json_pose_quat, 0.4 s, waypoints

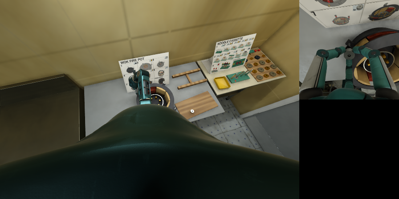R 536 99 132, 1 0 -100, -40 -92 0, 26, tips 0 -20 153, 17 10 153, -21 12 152. Base. Camera 90 0 911, 41 -1 -91, -2 -100 0
{"arm": {"position": [0.536, 0.099, 0.132], "rotation": [0.000, 0.979, -0.204, 0.003], "gripper": 0.026, "thumb": [0.000, -0.020, 0.153], "index": [0.017, 0.010, 0.153], "middle": [-0.021, 0.012, 0.152]}, "base": [0.000, 0.000, 0.000]}

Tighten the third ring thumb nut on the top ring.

{"arm": {"position": [0.535, 0.098, 0.131], "rotation": [0.001, 0.880, -0.474, -0.001], "gripper": 0.007, "thumb": [0.000, 0.007, 0.135], "index": [-0.016, -0.009, 0.125], "middle": [0.014, -0.008, 0.127]}}
